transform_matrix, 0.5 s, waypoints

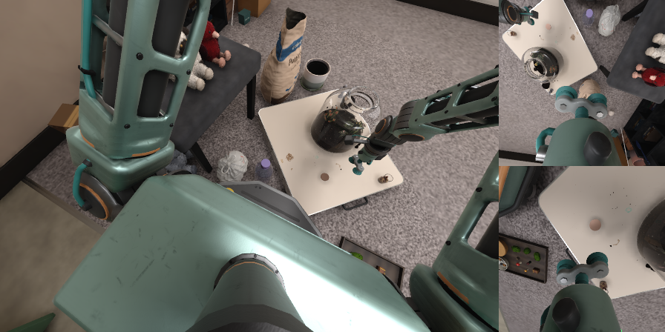R 485 -221 276, -17 -5 -98, 87 46 -18, 40. L 626 108 724, 0 0 -100, 0 100 0, 40. Camera 100 26 860, 32 17 -93, 46 -89 0
right matrix: -0.457 0.873 -0.171 0.485 0.889 0.455 -0.055 -0.221 0.030 -0.177 -0.984 0.276; gripper: 0.040
left matrix: -1.000 0.000 0.000 0.626 0.000 1.000 0.000 0.108 0.000 0.000 -1.000 0.724; gripper: 0.040

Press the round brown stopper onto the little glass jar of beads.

right matrix: -0.167 0.963 -0.211 0.467 0.986 0.163 -0.035 -0.194 0.000 -0.214 -0.977 0.157
left matrix: -1.000 0.000 -0.001 0.626 0.000 1.000 0.000 0.108 0.001 0.000 -1.000 0.724
